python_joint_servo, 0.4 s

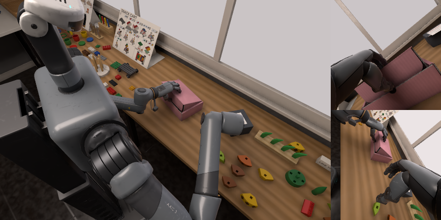R joints 15 57 -22 128 68 -73 -12, 476 -173 985, -3 -7 -100, 48 87 -7, 67, tips 17 5 124, 27 88 125, 6 89 125, -16 89 121. L joints -14 31 -37 114 -55 -42 80, 502 158 909, 58 4 -82, -81 -3 -58, 50, tips 16 -13 124, 27 -80 125, 6 -80 125, -15 -78 121. Torso joints 728. Base. Camera 78 -450 1710, 32 53 -79, 86 -52 0
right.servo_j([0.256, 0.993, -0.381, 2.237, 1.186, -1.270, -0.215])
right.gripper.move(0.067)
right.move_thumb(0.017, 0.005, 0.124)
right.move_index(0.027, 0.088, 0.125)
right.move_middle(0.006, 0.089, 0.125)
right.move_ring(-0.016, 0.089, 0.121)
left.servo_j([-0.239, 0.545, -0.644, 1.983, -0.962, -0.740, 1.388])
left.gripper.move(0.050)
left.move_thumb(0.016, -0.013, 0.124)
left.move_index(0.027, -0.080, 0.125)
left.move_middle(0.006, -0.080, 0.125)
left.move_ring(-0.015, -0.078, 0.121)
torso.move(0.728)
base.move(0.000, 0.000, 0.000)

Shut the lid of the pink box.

right.servo_j([0.253, 0.992, -0.379, 2.238, 1.181, -1.265, -0.208])
right.gripper.move(0.066)
right.move_index(0.027, 0.087, 0.125)
right.move_middle(0.006, 0.087, 0.125)
right.move_ring(-0.016, 0.087, 0.121)
left.servo_j([-0.239, 0.546, -0.645, 1.988, -0.949, -0.743, 1.379])
left.gripper.move(0.034)
left.move_thumb(0.017, -0.017, 0.124)
left.move_index(0.027, -0.076, 0.125)
left.move_middle(0.006, -0.078, 0.125)
left.move_ring(-0.015, -0.077, 0.121)
